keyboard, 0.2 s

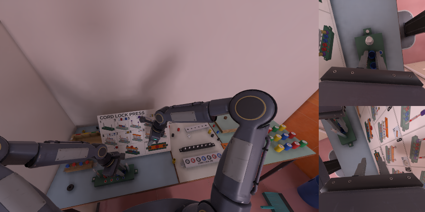R -52 575 379, -34 94 2, 8 1 100, 32. L -207 699 260, 34 94 -3, -8 0 -100, 20. Base. Camera 735, 0 64 77, 100 0 0

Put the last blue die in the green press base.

L> x20
